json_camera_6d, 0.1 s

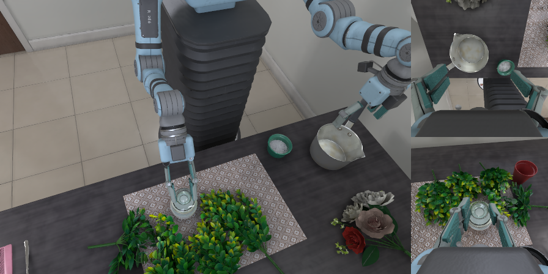R -57 144 649, 13 97 19, -97 16 -18, 39. L 410 -48 689, -6 54 84, -93 27 -24, 120. Camera 1511, 6 -54 -84
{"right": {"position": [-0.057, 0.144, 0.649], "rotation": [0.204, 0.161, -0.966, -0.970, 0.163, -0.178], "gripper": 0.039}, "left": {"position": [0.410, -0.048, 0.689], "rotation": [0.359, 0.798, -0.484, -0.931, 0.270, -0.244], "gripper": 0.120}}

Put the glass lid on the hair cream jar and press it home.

{"right": {"position": [-0.058, 0.147, 0.657], "rotation": [0.204, 0.135, -0.970, -0.970, 0.160, -0.182], "gripper": 0.029}, "left": {"position": [0.410, -0.048, 0.689], "rotation": [0.359, 0.798, -0.485, -0.931, 0.270, -0.244], "gripper": 0.120}}
